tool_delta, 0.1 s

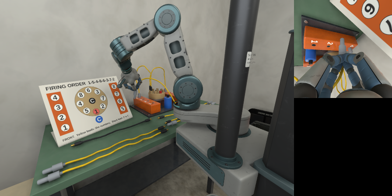R -89 166 840, 14 75 64, -27 -59 76, 0, tips 0 -6 159, 11 0 160, 0 12 159, -14 0 158. Base. Camera 355, -1 27 96, 100 5 0

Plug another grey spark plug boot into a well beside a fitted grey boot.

R474525537501502469500t500530478i458500466m500460468r537500470 B500500500
